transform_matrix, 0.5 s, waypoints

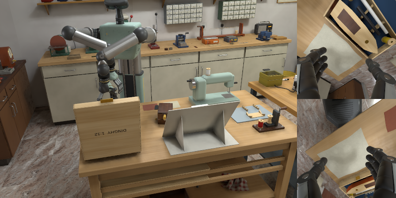R 363 9 953, 0 0 -100, 3 100 0, 100, tips 0 -60 145, 23 58 147, 0 58 147, -23 58 147. L 591 55 961, -5 -3 -100, 90 -44 -4, 99, tips 0 59 145, 23 -58 147, 0 -57 147, -23 -58 147. Base. Camera 2018 709 1675, -88 -23 -41, -23 97 -4
right matrix: -0.999 0.034 0.003 0.363 0.034 0.999 0.003 0.009 -0.003 0.004 -1.000 0.953; gripper: 0.100; thumb: 0.000 -0.060 0.145; index: 0.023 0.058 0.147; middle: 0.000 0.058 0.147; ring: -0.023 0.058 0.147
left matrix: 0.438 0.897 -0.055 0.591 0.898 -0.440 -0.032 0.055 -0.053 -0.035 -0.998 0.961; gripper: 0.099; thumb: 0.000 0.059 0.145; index: 0.023 -0.058 0.147; middle: 0.000 -0.057 0.147; ring: -0.023 -0.058 0.147
base: 0.000 0.000 0.000

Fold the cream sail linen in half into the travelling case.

right matrix: -0.999 0.036 0.004 0.363 0.036 0.999 0.005 0.008 -0.004 0.006 -1.000 0.953; gripper: 0.101
left matrix: 0.847 0.531 -0.028 0.556 0.531 -0.847 -0.018 0.029 -0.033 0.001 -0.999 0.961; gripper: 0.100; thumb: 0.000 0.060 0.145; middle: 0.000 -0.058 0.147; ring: -0.023 -0.058 0.146
